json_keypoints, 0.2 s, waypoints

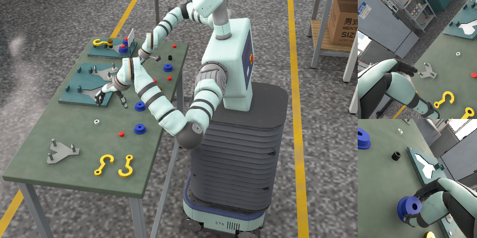R 503 -76 837, 0 0 -100, 80 60 0, 34, tips 13 15 104, 17 62 105, 4 62 105. L 392 428 1088, 0 0 -100, -100 0 0, 81, tips 13 10 103, 18 -89 104, 3 -89 105. Base. Camera -159 1465 2022, 21 -72 -66, -96 -26 -2
{"right": {"points": [502.4, -75.9, 956.7, 480.9, -92.6, 836.7, 524.3, -60.1, 836.7], "thumb": [13.0, 14.8, 104.4], "index": [17.5, 61.8, 105.4], "middle": [3.5, 61.6, 105.3]}, "left": {"points": [392.6, 427.8, 1207.6, 342.0, 427.8, 1087.7, 442.6, 427.7, 1087.5], "thumb": [12.7, 10.3, 103.3], "index": [17.8, -89.0, 104.3], "middle": [3.5, -89.5, 105.3]}, "base": [0.0, 0.0, 0.000]}

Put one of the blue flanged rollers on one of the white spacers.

{"right": {"points": [508.1, -78.6, 1001.2, 492.6, -90.8, 881.3, 524.0, -67.3, 881.2], "thumb": [13.8, 26.2, 102.5], "index": [17.0, 53.9, 104.2], "middle": [3.6, 56.9, 104.3]}, "left": {"points": [392.4, 427.9, 1207.6, 341.9, 427.8, 1087.7, 442.5, 427.6, 1087.5]}, "base": [-0.1, -0.1, 0.000]}
